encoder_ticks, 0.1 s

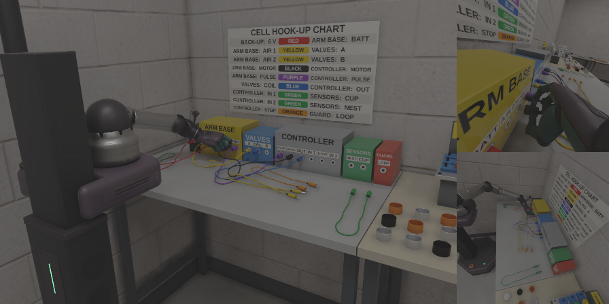R joints -56 97 -76 62 24 50 120, 715 93 45, 52 -23 -82, 5 -95 30, 5, tips 16 33 106, 22 61 109, 6 46 62, -11 44 55, -22 42 51. Torso joints 700. Base. Camera -540 -783 509, 79 54 -29, 56 -83 -4
1413,3154,1186,2757,2325,2611,3416,5,16,33,106,22,61,109,6,46,62,-11,44,55,-22,42,51,700,0,0,2048

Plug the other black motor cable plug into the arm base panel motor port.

1419,3155,1185,2746,2324,2612,3416,0,20,51,96,22,41,96,6,46,62,-11,44,55,-22,42,51,700,0,0,2048
